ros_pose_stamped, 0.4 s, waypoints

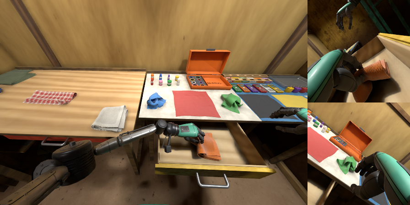R 428 -509 922, 52 3 -85, 85 6 52, 30, tips 15 25 124, 21 69 126, 4 69 125, -12 70 122, -28 72 110. L 435 -231 752, -2 -61 -79, 3 79 -61, 4, tips 18 -42 122, 24 -61 126, 3 -61 125, -13 -55 123, -28 -55 109. Base. Head 0 32. Camera 165 0 1261, 75 0 -66, 0 -100 0
right_pose: {position: {x: 0.4279, y: -0.5088, z: 0.9219}, orientation: {x: 0.658, y: 0.703, z: 0.196, w: 0.186}}
right_gripper: {position: 0.0296}
right_thumb: {thumb_x: 0.0148, thumb_y: 0.0246, thumb_z: 0.1245}
right_index: {index_x: 0.0213, index_y: 0.0692, index_z: 0.1255}
right_middle: {middle_x: 0.0040, middle_y: 0.0692, middle_z: 0.1252}
right_ring: {ring_x: -0.0125, ring_y: 0.0699, ring_z: 0.1216}
right_little: {little_x: -0.0276, little_y: 0.0721, little_z: 0.1095}
left_pose: {position: {x: 0.4347, y: -0.2311, z: 0.7524}, orientation: {x: -0.019, y: -0.947, z: 0.321, w: 0.006}}
left_gripper: {position: 0.0040}
left_thumb: {thumb_x: 0.0179, thumb_y: -0.0419, thumb_z: 0.1221}
left_index: {index_x: 0.0238, index_y: -0.0611, index_z: 0.1260}
left_middle: {middle_x: 0.0034, middle_y: -0.0605, middle_z: 0.1255}
left_ring: {ring_x: -0.0131, ring_y: -0.0549, ring_z: 0.1226}
left_little: {little_x: -0.0278, little_y: -0.0547, little_z: 0.1090}
base: {forward: 0.0000, left: 0.0000, turn_left: 0.000}
head: {pan: 0.001, tilt: 0.551}

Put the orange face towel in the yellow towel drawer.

right_pose: {position: {x: 0.4280, y: -0.5087, z: 0.9222}, orientation: {x: 0.658, y: 0.703, z: 0.195, w: 0.186}}
right_gripper: {position: 0.0294}
right_thumb: {thumb_x: 0.0149, thumb_y: 0.0242, thumb_z: 0.1246}
right_middle: {middle_x: 0.0039, middle_y: 0.0695, middle_z: 0.1252}
right_little: {little_x: -0.0276, little_y: 0.0722, little_z: 0.1095}
left_pose: {position: {x: 0.4356, y: -0.2161, z: 0.7402}, orientation: {x: -0.018, y: -0.951, z: 0.309, w: 0.006}}
left_gripper: {position: 0.0000}
left_thumb: {thumb_x: 0.0194, thumb_y: -0.0677, thumb_z: 0.1088}
left_index: {index_x: 0.0198, index_y: -0.0405, index_z: 0.1176}
left_middle: {middle_x: 0.0046, middle_y: -0.0501, middle_z: 0.1212}
left_ring: {ring_x: -0.0128, ring_y: -0.0533, ring_z: 0.1220}
left_little: {little_x: -0.0279, little_y: -0.0551, little_z: 0.1090}
base: {forward: -0.0002, left: 0.0000, turn_left: 0.000}
head: {pan: 0.000, tilt: 0.553}
